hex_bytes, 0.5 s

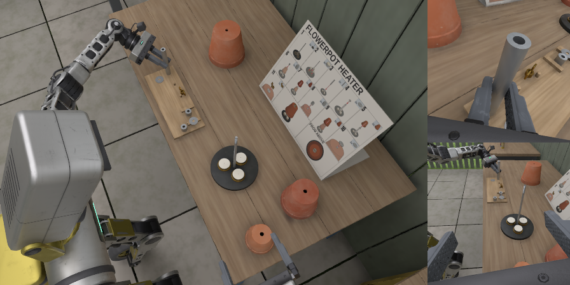R 51 735 108, -31 35 88, 88 -25 41, 110. L -207 1005 827, 82 48 -31, -36 0 -93, 17. Base. Camera 1079, -3 90 44, 100 3 0

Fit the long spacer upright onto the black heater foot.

800800800800800800000B188BF7447857F4847EDC800800800
